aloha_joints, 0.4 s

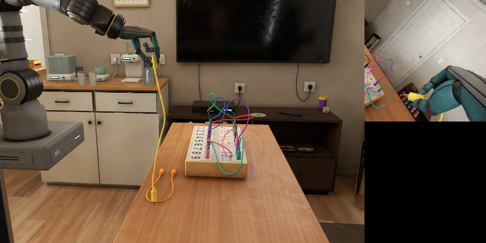R joints 4 -9 -20 113 57 41 -76, 492 -77 384, 37 12 -92, 88 27 39, 2, tips 13 29 105, 15 49 105, 6 38 53. Torso joints 576. Base. Camera 665 -986 465, -10 96 -26, 99 10 0
[0.074, -0.155, -0.357, 1.969, 0.999, 0.709, -1.335, 0.02, 0.013, 0.029, 0.105, 0.015, 0.049, 0.105, 0.006, 0.038, 0.053, 0.576, 0.000, 0.000, 0.000]

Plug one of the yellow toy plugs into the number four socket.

[0.074, -0.155, -0.356, 1.968, 0.998, 0.709, -1.334, 0.00, 0.015, 0.044, 0.100, 0.015, 0.034, 0.099, 0.006, 0.038, 0.053, 0.576, 0.000, -0.009, 0.000]
